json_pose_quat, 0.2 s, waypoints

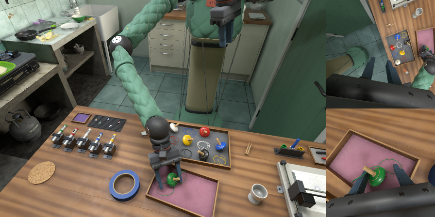R 1051 -166 26, 53 31 -79, 48 -87 -2, 66. L 704 -17 430, 1 21 -98, 80 -59 -12, 30. Camera 1385 -135 692, -74 -12 -67, -16 99 -1
{"right": {"position": [1.051, -0.166, 0.026], "rotation": [0.089, -0.916, -0.234, -0.314], "gripper": 0.066}, "left": {"position": [0.704, -0.017, 0.430], "rotation": [0.091, -0.891, -0.442, -0.052], "gripper": 0.030}}

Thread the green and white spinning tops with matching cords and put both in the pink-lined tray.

{"right": {"position": [1.047, -0.168, 0.041], "rotation": [0.089, -0.915, -0.233, -0.315]}, "left": {"position": [0.704, -0.022, 0.416], "rotation": [0.092, -0.891, -0.442, -0.053], "gripper": 0.057}}
